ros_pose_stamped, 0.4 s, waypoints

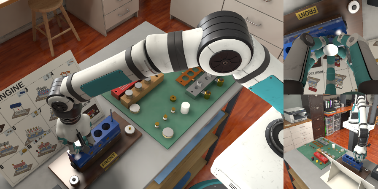R 508 446 145, 1 0 -100, 90 43 1, 25, tips 0 -20 147, 19 -6 146, 12 16 147, -12 17 147, -20 -6 147. Base. Camera 43 588 951, 47 -41 -78, -65 -76 1
pose: {position: {x: 0.5084, y: 0.4461, z: 0.1449}, orientation: {x: 0.536, y: 0.844, z: 0.001, w: 0.004}}
gripper: {position: 0.0247}
thumb: {thumb_x: 0.0000, thumb_y: -0.0200, thumb_z: 0.1470}
index: {index_x: 0.0192, index_y: -0.0065, index_z: 0.1464}
middle: {middle_x: 0.0121, middle_y: 0.0164, middle_z: 0.1468}
ring: {ring_x: -0.0120, ring_y: 0.0169, ring_z: 0.1467}
little: {little_x: -0.0196, little_y: -0.0063, little_z: 0.1470}
base: {forward: 0.0000, left: 0.0000, turn_left: 0.000}

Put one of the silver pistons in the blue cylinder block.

pose: {position: {x: 0.5086, y: 0.4461, z: 0.1371}, orientation: {x: 0.532, y: 0.847, z: 0.001, w: 0.000}}
gripper: {position: 0.0094}
thumb: {thumb_x: 0.0000, thumb_y: -0.0117, thumb_z: 0.1429}
index: {index_x: 0.0108, index_y: -0.0042, index_z: 0.1423}
middle: {middle_x: 0.0049, middle_y: 0.0074, middle_z: 0.1410}
ring: {ring_x: -0.0060, ring_y: 0.0069, ring_z: 0.1418}
little: {little_x: -0.0085, little_y: -0.0023, little_z: 0.1411}
